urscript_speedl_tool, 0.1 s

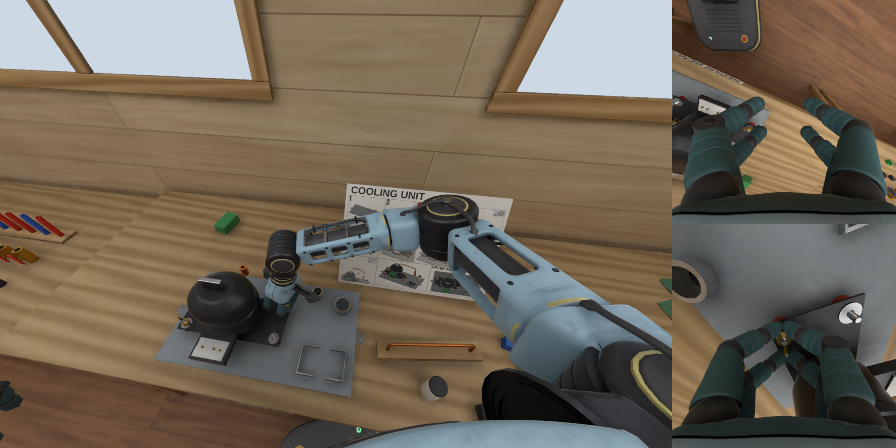R -140 576 265, -17 98 -3, -44 -10 -89, 0, tips 18 -8 130, 19 5 130, -19 10 131, -19 -4 129. L -451 373 11, 0 100 0, -96 0 -29, 40, tips 18 28 131, 19 -28 131, -19 -28 131, -19 28 131. Base. Camera 624, 0 72 70, 100 0 0

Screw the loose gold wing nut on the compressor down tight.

speedl(in_tool([0.000, 0.000, 0.000, 0.02, -0.02, 0.17]), a=5) # right
rq_move(255) # right
set_thumb([0.000, 0.000, 0.000]) # right
set_index([0.000, 0.000, 0.000]) # right
set_middle([0.000, 0.000, 0.000]) # right
set_ring([0.000, 0.000, 0.000]) # right
speedl(in_tool([0.000, 0.000, 0.000, 0.00, 0.00, 0.00]), a=5) # left
rq_move(163) # left
set_thumb([0.000, 0.000, 0.000]) # left
set_index([0.000, 0.000, 0.000]) # left
set_middle([0.000, 0.000, 0.000]) # left
set_ring([0.000, 0.000, 0.000]) # left
set_base([0.000, 0.000, 0.00])
